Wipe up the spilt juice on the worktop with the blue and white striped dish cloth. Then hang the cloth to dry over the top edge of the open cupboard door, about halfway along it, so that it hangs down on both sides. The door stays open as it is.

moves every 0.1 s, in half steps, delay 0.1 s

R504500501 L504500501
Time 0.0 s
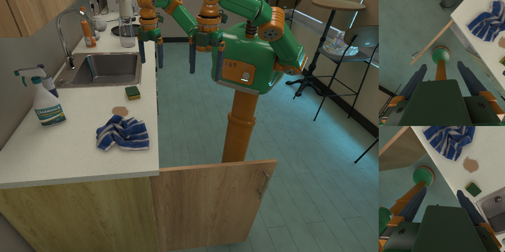C538 R458593474500600500414500551080e479543521 L510577420499600500414499551080e558537427

R496510499497498501500
R487528495495492502495
R474550490490488504500
R461568484484484507493
R454580481483480506500
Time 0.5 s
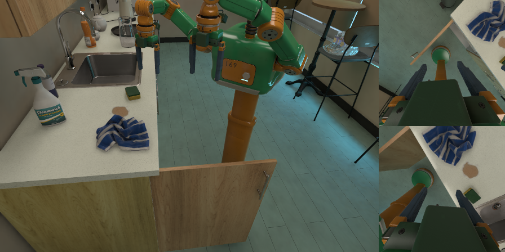C538 R454602473498600494411501545072e476548522 L510577420499600500414499551080e557538427

R452584481482480508496
R452586481479480509500
R452586481479478509497
R454582481482478508500
R455578482484480509500
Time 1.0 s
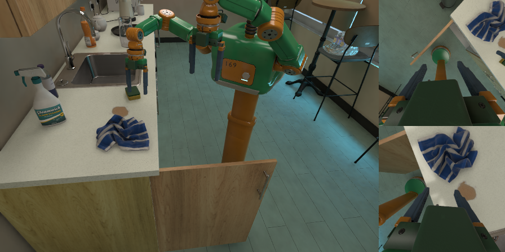C538 R440626468496597476403503526065e472560524 L510577420499600500414499551080e557538427

R463566485486486509500
R471546491489490506500
R484524496494494504500
R496508500
R502500501499500504500
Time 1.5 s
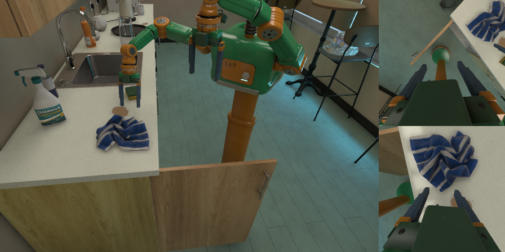C538 R432639465496594467401501514065e468568521 L510577420500600500414499551080e557538427

hold
hold
hold
hold
hold
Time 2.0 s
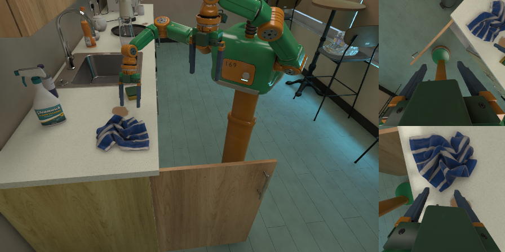C538 R432639465495594466401500514065e468567521 L510577420500600500414499551080e557538427

R506498502
hold
hold
R504498500
hold
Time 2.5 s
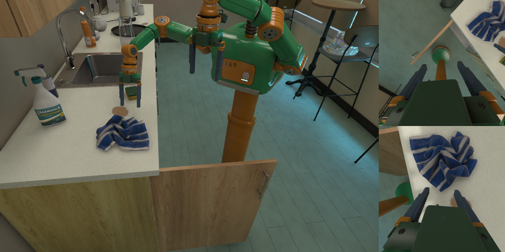C538 R432639465495594466401500514065e468567522 L510577420500600500414499551080e557538427

R503504499
R502518494
R501534487500500500503
R497552480
R497564475
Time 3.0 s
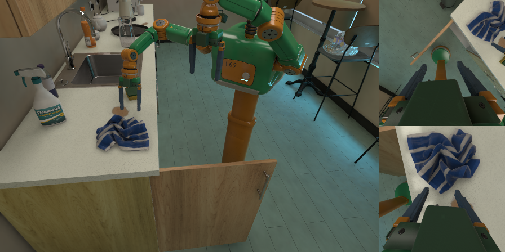C538 R432645463495594466401500514068e467570520 L510577420499600500414499551080e557538427

R500560483
R501548492
R503536499
R504526500
R502514501500502500497
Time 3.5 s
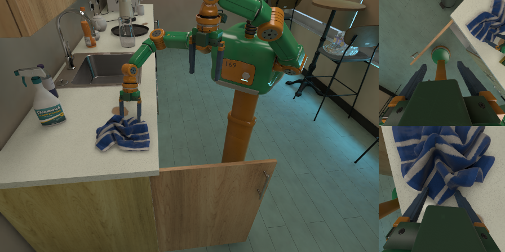C538 R431658460495594466401500514068e464579515 L510577420499600500414499551080e557538427

R502512501500502500490
R500512500502500501490
R497512501502500501490
R496512500501500503500
R495512502501500503497
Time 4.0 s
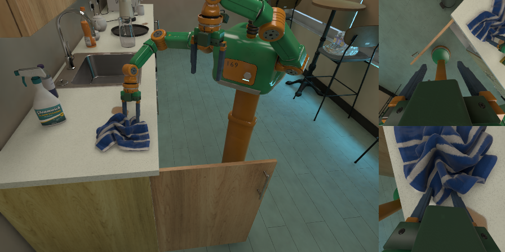C538 R432659460496594465401501515049e464580514 L511577420499600500414499551080e557538427

hold
R495512502503500503490
R495512502503500503490
R495512502501500503490
R495512502501500503490
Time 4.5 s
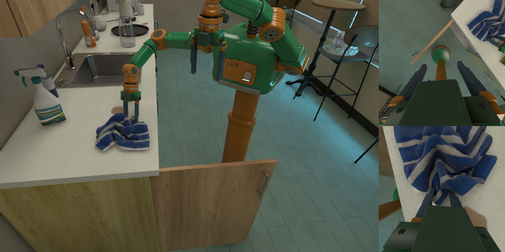C538 R432658460496594465401501515029e464580514 L511577420499600500414499551080e557538427

R495512502503498503495
hold
R495512502502500501490
R495512502502500501490
R495512502501500503492
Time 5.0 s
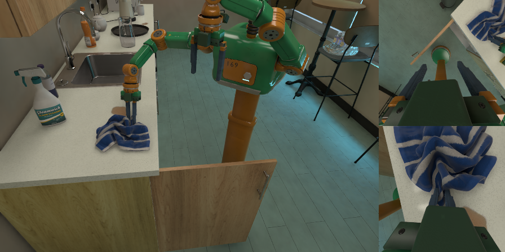C538 R432658460496594466401501514015e464580514 L511577420499600500414499551080e557538427

R495512502501500503492
hold
R495512502502500501495
R495512502502500501495
hold
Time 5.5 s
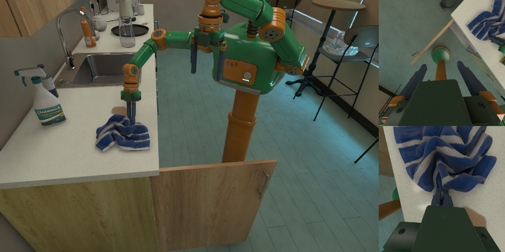C538 R432658460495594465401500514007e464580514 L511577420499600500414499551080e557538427

L496502500
hold
hold
R493494495502506501500
R491472486499514502500
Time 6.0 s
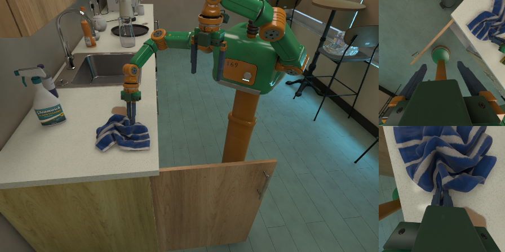C538 R432658460495594466401500515007e464580514 L511577420499600500414499551080e557538427

R490442472497520501500
R492424462497526501500
R487434441497530503500
R477460424495532502500
R467484416495534502500
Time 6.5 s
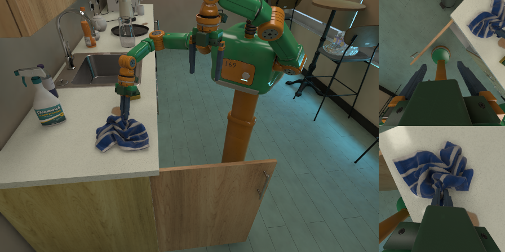C538 R427644448486593466407500537007e463579512 L511577420499600500414499551080e558537427

R464506419497536503500
R474530442497536503500
R488546471497534503500
R499546493499528502500
R504538501499520502500
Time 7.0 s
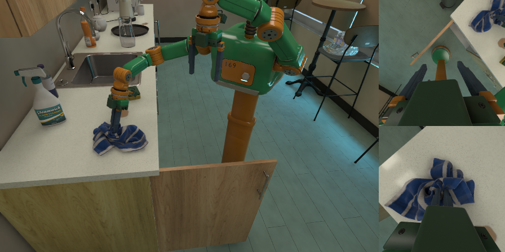C538 R420651432475592470423500564007e462590494 L510577420500600500414500551080e558537427

R506524502
R504510501500504500500
hold
hold
hold
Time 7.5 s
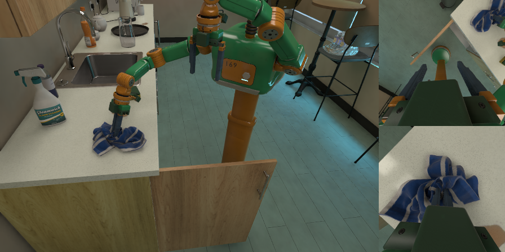C538 R420654433473592471427500569007e462592493 L510577420500600500414499551080e557538427

R501502524
R498504549500502500500
R496504569499504502500
R497502583499506502500
R496502589499506502500
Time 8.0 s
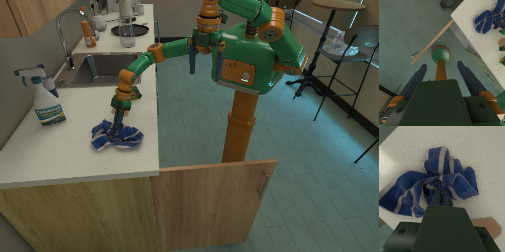C538 R419655443471591470429500570007e462590502 L510577420500600501414499551080e557538427

R497502587499506502500
R495504587499506502500
R494504586500506500500
R486504583500506500500
R476504581500506500500
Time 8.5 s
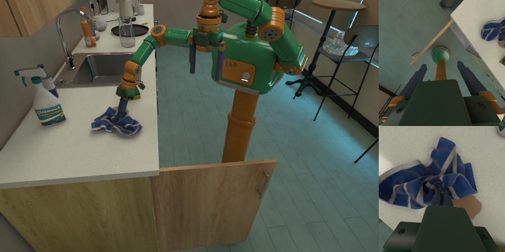C538 R417655467468590470432501573007e465575517 L510577420499600500414499551080e557538427

R466504579503506499500
R459502574503506499500
R458502573500506500500
R465504570
R501502561502504501500
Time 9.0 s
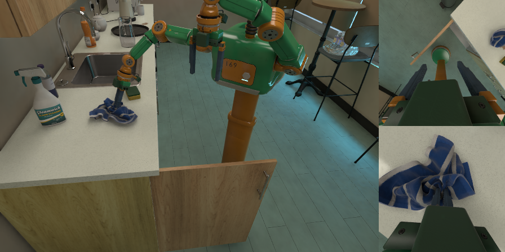C538 R407655488467590471436501576007e466572519 L510577420499600500414499551080e557538427

R540502544
R560502507
R562500469501502498500
R549498453
R537498450500502500500
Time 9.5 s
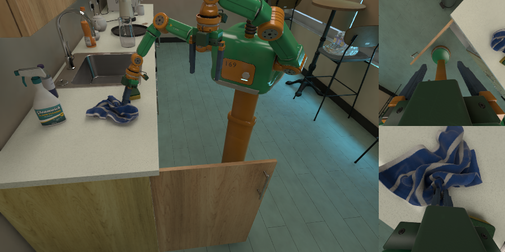C538 R417655491465590473437499578007e469563521 L510577420500600500414500551080e558538427

R530498452
R523500442
R515500435
R489502442
R452500459498498499500e491548527
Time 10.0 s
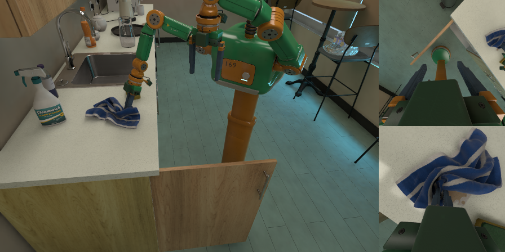C538 R422655475466590473437499578007e464555503 L510577420500600500414500551080e557538427

R437496507e500568571
R440496553e510562571
R451498569e511550548
R461500571
R481500570500500500500
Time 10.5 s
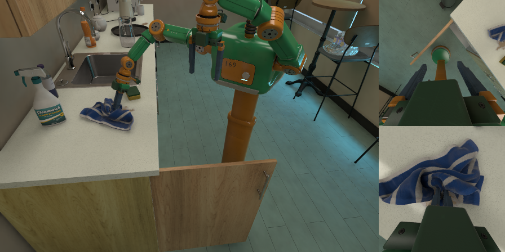C538 R406655482466590472437501577007e464569515 L510577421500600500414499551080e558537427

R498500568
R529498551
R562498534e519456523
R575500502
R570500466
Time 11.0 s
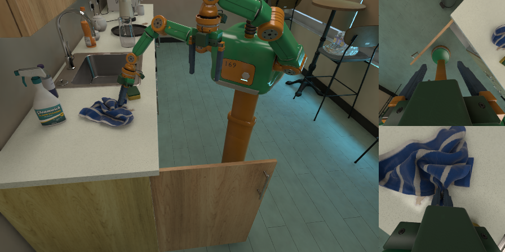C538 R412655495465590473437499578007e467565519 L510577420500600500414500551080e558537426

R560498442501500498500
R551498432
R542500427500500500500
R534500421e482480411
R522500418498500499500e487488404
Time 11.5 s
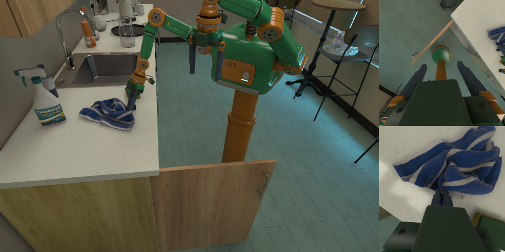C538 R425655479465590474437498578007e465555508 L510577420500600500414500551080e557538427

R510498416e494498413
R502498415498500499500e501504423
R499498418
R498498430498500499500
R497496447
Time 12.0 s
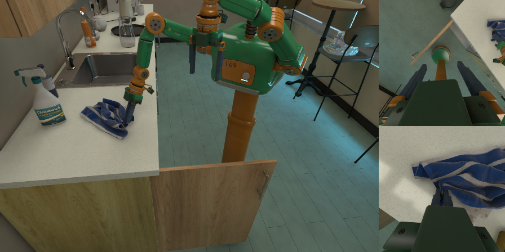C538 R427655455466590473437499578007e465553483 L510577420500600500414500551080e557538427

R499496470
hold
hold
hold
hold
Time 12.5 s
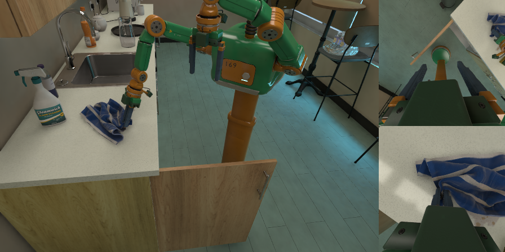C538 R426655450466590472437500577007e465554479 L510577420500600500414500551080e557538427

hold
hold
hold
hold
Re503502488
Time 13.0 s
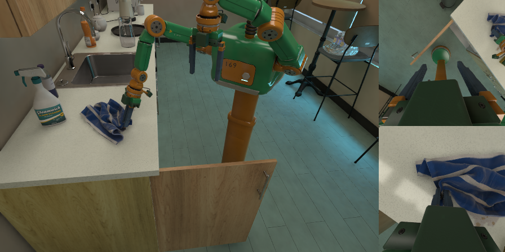C538 R426655450466590472437500577007e465554479 L510577420500600500414499551080e557538427

hold
R502498501
R499486504499502502500
R493468508499500504500
R483448515495498507500
